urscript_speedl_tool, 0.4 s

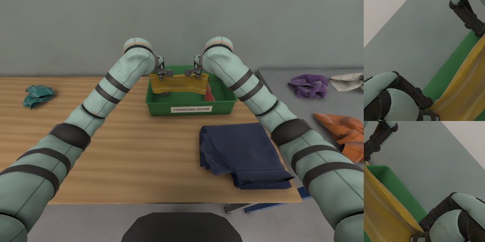R 62 326 498, -4 97 26, -15 -26 95, 0, tips 14 30 106, 15 44 106, 3 42 106. L -84 328 496, 3 97 25, -12 25 -96, 0, tips 14 -29 106, 20 -41 105, 2 -43 106. Base. Head 0 43. Camera 541, 0 79 62, 100 0 0

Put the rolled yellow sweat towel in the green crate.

speedl(in_tool([-0.017, 0.117, 0.034, -0.08, 0.02, 0.00]), a=5) # right
rq_move(255) # right
set_thumb([0.000, 0.000, 0.000]) # right
set_index([0.000, 0.000, 0.000]) # right
set_middle([0.000, 0.000, 0.000]) # right
speedl(in_tool([-0.017, -0.117, 0.032, 0.09, 0.00, 0.00]), a=5) # left
rq_move(255) # left
set_thumb([0.000, 0.000, 0.000]) # left
set_index([0.000, 0.000, 0.000]) # left
set_middle([0.000, 0.000, 0.000]) # left
set_base([0.000, 0.000, 0.000])
set_head([0.00, 0.00])
